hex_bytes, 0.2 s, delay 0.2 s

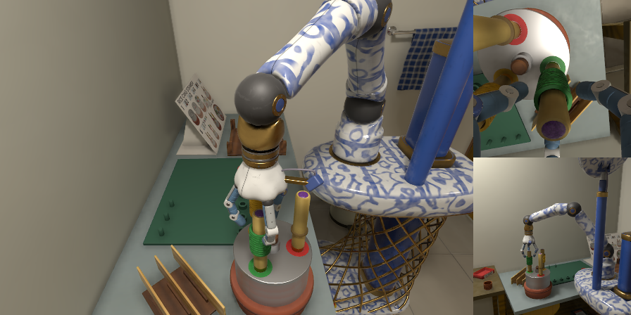R 27 391 371, 0 100 0, -72 0 -69, 58, tips 0 -37 146, 32 18 146, -33 19 146. Camera 692, -3 54 84, 100 5 0

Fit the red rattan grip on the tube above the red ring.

70C7357267A67FC82B96B800800800800800800800800800
